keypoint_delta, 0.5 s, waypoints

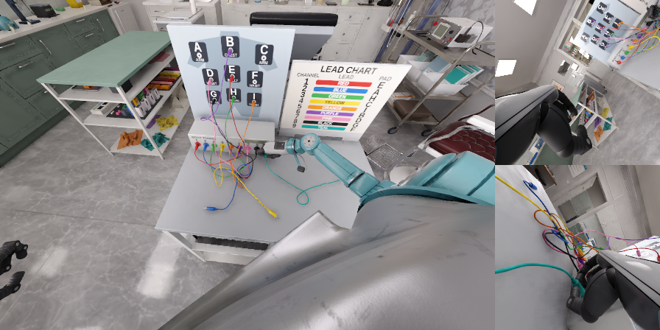R 77 567 498, -29 88 38, -93 -35 9, 2, tips 18 35 106, 20 58 107, 6 45 62. L -488 416 53, -25 83 49, -3 50 -86, 13, tips 18 -27 107, 17 -67 108, 7 -43 74. Base. Head -33 52. Camera 598, 0 79 62, 100 0 0

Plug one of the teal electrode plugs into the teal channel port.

R498500504498498503506501503t504519490i503482488m500500501 L500500500500498505500502497t500500500i500500500m500500500 B500500500 E500500
